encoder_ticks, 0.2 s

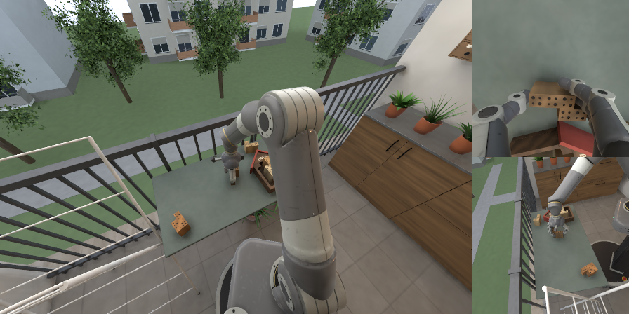R joints -25 34 7 106 -18 46 8, 515 272 69, 0 0 -100, 97 26 0, 77, tips 0 -48 176, 30 23 178, 0 52 179, -30 81 178. Torso joints 780. Base. Camera 17 169 806, 64 10 -76, 16 -99 0
1762,2438,2126,3258,1848,2573,2137,77,0,-48,176,30,23,178,0,52,179,-30,81,178,780,0,0,2048

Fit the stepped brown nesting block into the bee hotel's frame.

1762,2424,2127,3258,1845,2590,2132,62,0,-28,173,30,23,178,0,36,177,-30,71,180,780,0,0,2048
